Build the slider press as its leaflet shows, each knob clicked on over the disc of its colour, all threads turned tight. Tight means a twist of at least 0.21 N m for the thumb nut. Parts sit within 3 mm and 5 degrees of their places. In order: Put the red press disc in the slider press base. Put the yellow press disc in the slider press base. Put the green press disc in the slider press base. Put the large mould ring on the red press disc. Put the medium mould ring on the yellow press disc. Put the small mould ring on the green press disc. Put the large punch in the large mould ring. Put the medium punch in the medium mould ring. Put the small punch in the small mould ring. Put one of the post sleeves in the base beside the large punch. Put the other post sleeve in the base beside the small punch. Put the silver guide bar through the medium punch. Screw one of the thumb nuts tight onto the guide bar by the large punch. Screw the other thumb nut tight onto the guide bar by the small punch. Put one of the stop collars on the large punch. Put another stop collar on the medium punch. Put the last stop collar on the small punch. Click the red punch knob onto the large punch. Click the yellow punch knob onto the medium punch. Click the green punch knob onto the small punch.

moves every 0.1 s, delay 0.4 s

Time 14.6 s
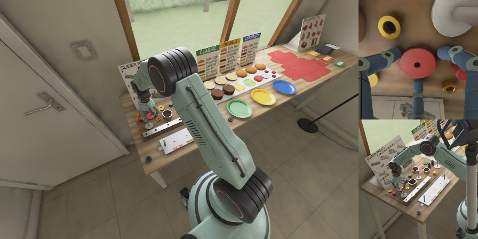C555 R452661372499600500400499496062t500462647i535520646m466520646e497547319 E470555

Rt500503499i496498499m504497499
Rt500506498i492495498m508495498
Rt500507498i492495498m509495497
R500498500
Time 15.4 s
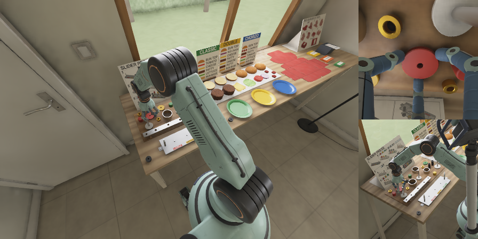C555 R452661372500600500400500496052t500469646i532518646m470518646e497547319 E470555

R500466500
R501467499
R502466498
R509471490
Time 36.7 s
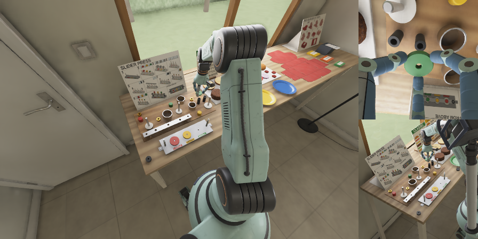C555 R535640403500600501401500488041t500473646i525514646m474515646e538538329 E470555

R497496450499504500500
R497496450499504500500
R497496449499504500500
R497498450499503500500
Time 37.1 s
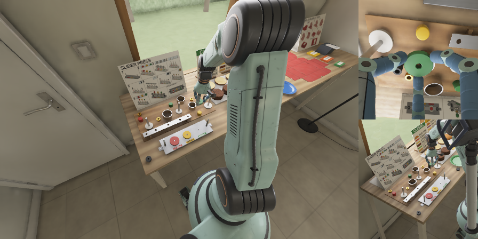C555 R534638381500600501400500495041t500473646i525514646m474515646e537524314 E470555

R497506457499503500500
R498518466499503500500
R499527479
R499532489
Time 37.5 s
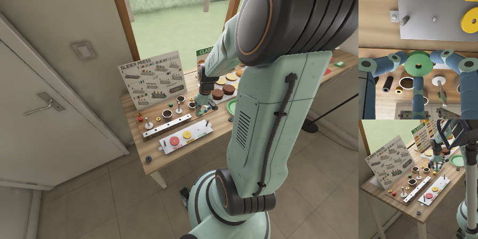C555 R532636358500600501400500501041t500473646i525514646m474515646e537514298 E470555

R499529496
R500521499
R500513500
hold
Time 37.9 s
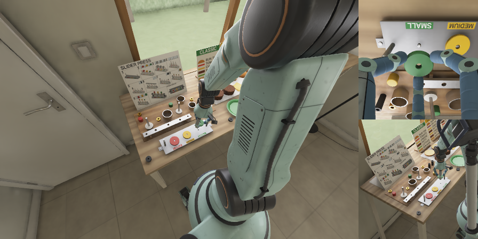C555 R532645345500600500400500504041t500473646i525514646m474515646e536512293 E470555

R500501500
hold
hold
R501503501
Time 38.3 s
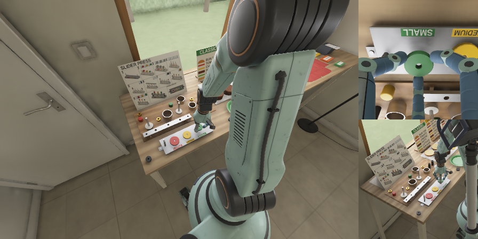C555 R531654345500600500400500504041t500473646i525514646m474515646e535516301 E470555

R501507501
R501509500
R501509499
R500508500
R500506500
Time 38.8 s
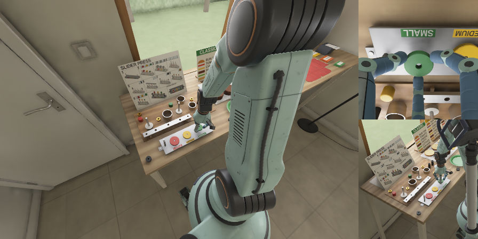C555 R532655345500600500400500504041t500473646i525514646m474515646e535516302 E470555

R500506500
R500506500
hold
R500501500i492497498m507494498
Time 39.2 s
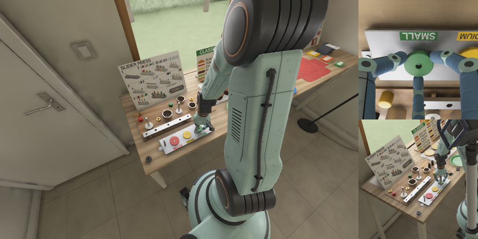C555 R532658345500600500400500504041t500473646i525514646m474515646e534518305 E470555

hold
hold
Rt500505499i494497498m505496498
Rt500502499i498499499m502499499
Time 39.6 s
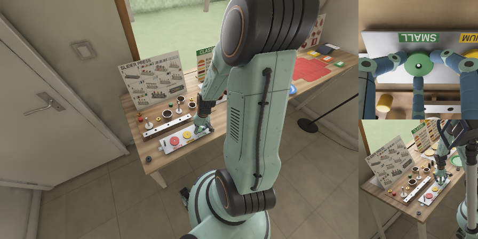C555 R532660345500600500400500504041t500473646i525514646m474515646e534520307 E470555

Rt500499500i501500500m499501500
Rt500497500i503501500m498502500
Rt500495500i505502500m496503500
Rt500482500i516509500m485509500
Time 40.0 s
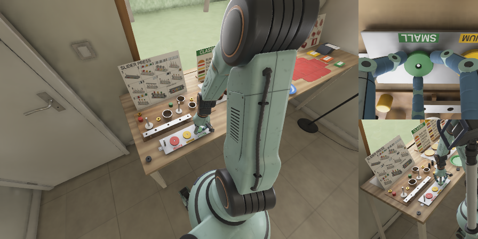C555 R532660345500600500400500504041t500473646i524515646m474515646e534520307 E470555

Ri518511500m482511500
Ri518510500m482510500
Ri512507499m487507499
hold
Ri503502500m503498501
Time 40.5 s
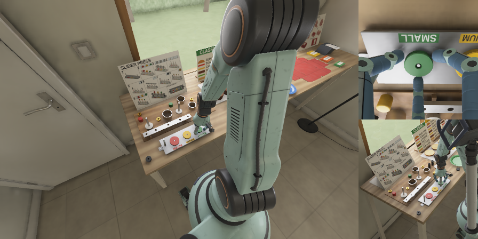C555 R532660345500600500400500504054t500464646i530517646m469518646e534520307 E470555

Ri495497501m507496501
Ri493496501m508496501
Ri492495501
Ri493496500
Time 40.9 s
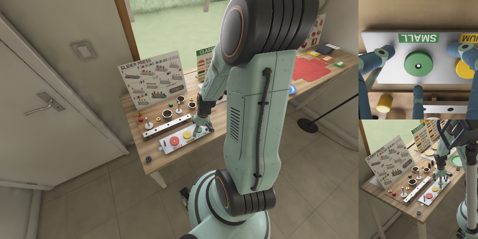C555 R532660345500600500400500504089t500453646i548527646m451528645e534520307 E470555

Rm504498500
Ri495497500
Rm505497500
R500499500
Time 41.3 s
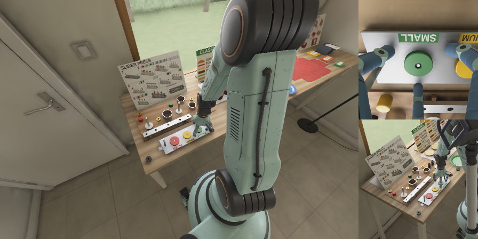C555 R532660345500600500400500504082t500453646i544525646m456525647e534520307 E470555

R500493500m506497500
R500486500i501501500
R498476501i503501500m501500500
R493470504m498501500
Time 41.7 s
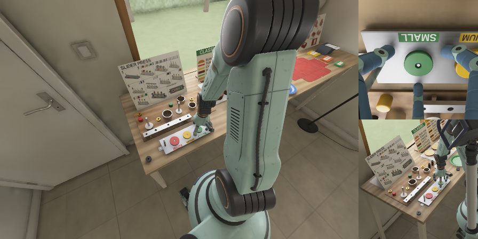C555 R532660345500600500400500504078t500453646i539523646m457525647e534520307 E470555

R481472510i502501500
R469480517
R461490522
R456498524
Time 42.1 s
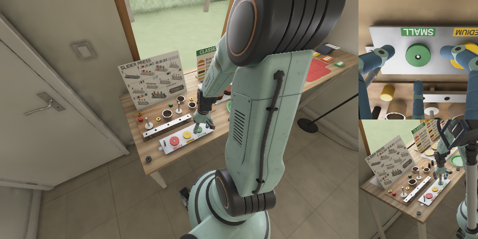C555 R531652345500600500400500504075t500453646i539522646m462522647e535516302 E470555

R455502524
R455503524
R455503524
R456503524
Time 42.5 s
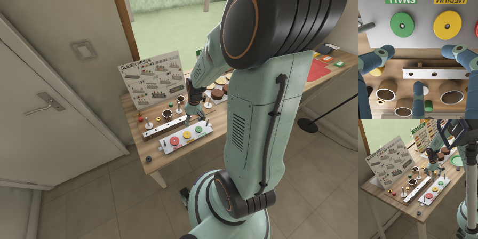C555 R519645352501600500400501504077t500453646i540523646m460523647e532515298 E470555

R457502523
R462502521
R472502516
R483501509
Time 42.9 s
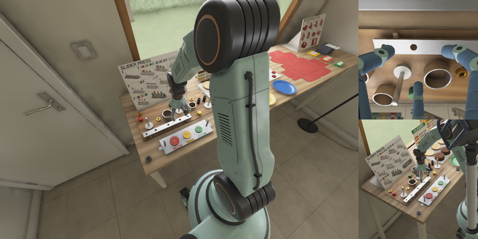C555 R497646364501600500400501504077t500453646i540523646m460523647e523522307 E470555

R492500504
hold
hold
hold
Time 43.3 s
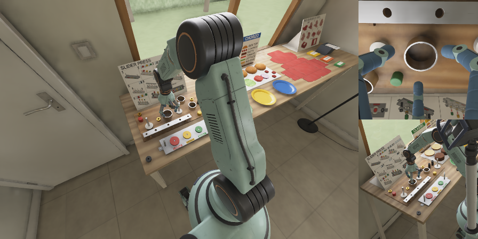C555 R482646371501600499400501504077t500453646i540523646m460523647e515529313 E470555

R500505500
R500512500
R500519500
R500523500
R500520499
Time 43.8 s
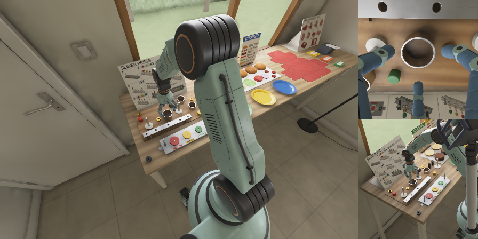C555 R481647372500600500400500504077t500453646i540523646m460523647e514530313 E470555

R500513500
R500506500
R500502500
hold
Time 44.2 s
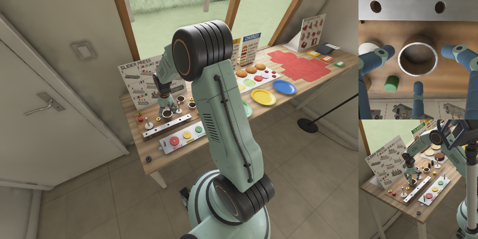C555 R481654372500600500400500504077t500453646i540523646m460523647e512533317 E470555

hold
Rt500505500i496498500m504497500
hold
Rt500505500i496498500m504497500
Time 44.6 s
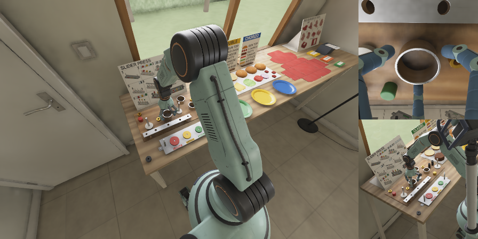C555 R481658372500600500400500504077t500453646i540523646m460523647e511535318 E470555

Rt500505500i496498500m505498500
Rt500505500i496498500m505498500
Rt500505500i496498500m505498500
Rt500499500i496498500m500499500
Rt500502499i498498499m503498499
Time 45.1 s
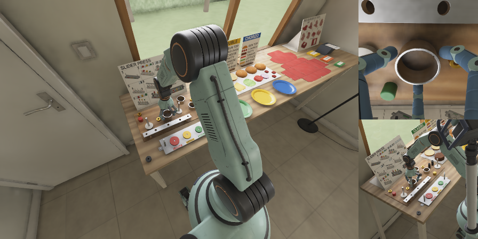C555 R481658372500600500400500504070t500457646i537522646m463521647e511535318 E470555

Rt500507498i492495498m508494497
Rt500512498i488493497m514492496
R500498500t500512497i486492496m515491495
R500493500m515491496
R500486500m514491496
R501475497
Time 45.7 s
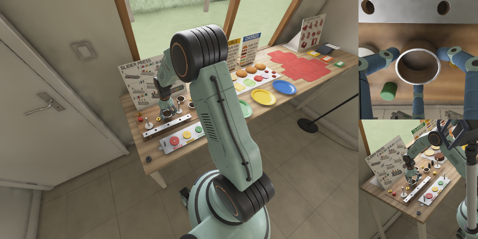C555 R481658372500600500400500504061t500461646i533519646m467520646e511535318 E470555

R503468492
R505468481
R508473469
R511483460
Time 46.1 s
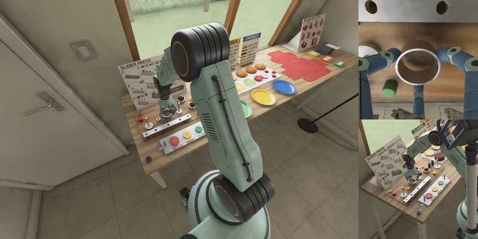C555 R481655372500600500400500504060t500462646i533519646m467520646e512534317 E470555

R513492454
R514496450
R514496451
R513498452
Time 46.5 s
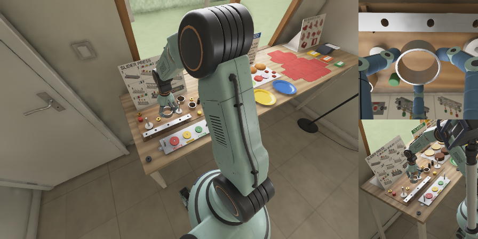C555 R483642364500600500400500504060t500462646i533519646m467520646e517524307 E470555

R512502454
R510512463
R508522474
R504522487
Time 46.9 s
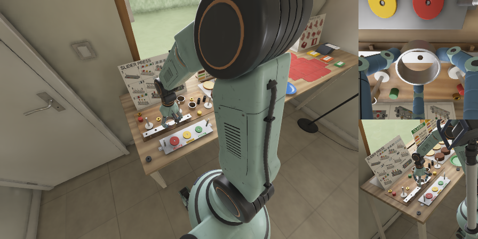C555 R489639343500600501400500504060t500462646i533519646m467520646e523515293 E470555

R501517496
R500509499
hold
Ri486493496m513490496
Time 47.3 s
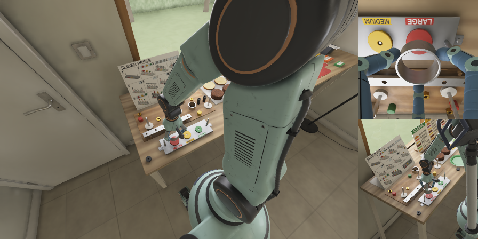C555 R493643328500600500400500504060t500462646i533519646m467520646e525512287 E470555

hold
R500500501
R500503500
R500507499
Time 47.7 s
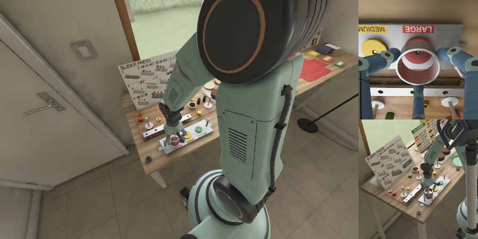C555 R494650325500600500400500504060t500462646i533519646m467520646e523513290 E470555

R500508499
R501508500
R501508500
R500507500
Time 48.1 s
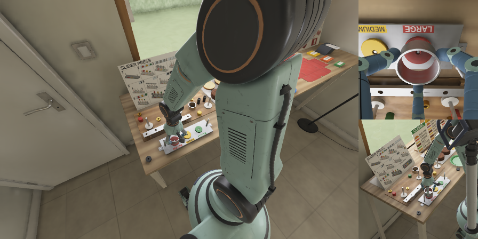C555 R494650325500600500400500504060t500462646i532519646m467519646e522514290 E470555

R500506500
R500506500
hold
hold
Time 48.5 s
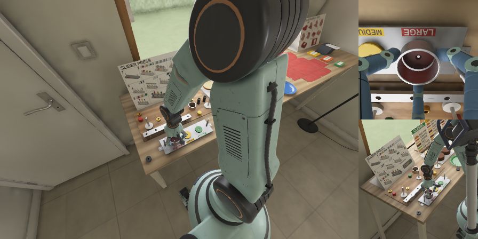C555 R494654325500600500400500504060t500462646i532519646m467519646e520516293 E470555

hold
R500500500t500508498i490494497m511493497
Rt500503499i497498499m504498499
Rt500499500i501501500m499500500
